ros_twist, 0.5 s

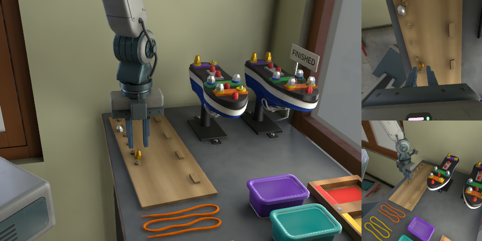R 457 -62 813, 1 -1 -100, 71 -70 1, 23. Base. Camera -107 -527 1229, 76 47 -44, 54 -84 3

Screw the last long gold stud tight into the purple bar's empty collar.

twist: {linear: {x: 0.001, y: 0.002, z: -0.051}, angular: {x: 0.00, y: 0.00, z: 0.08}}
gripper: {position: 0.023}
cmd_vel: {linear: {x: 0.000, y: 0.000}, angular: {z: 0.000}}
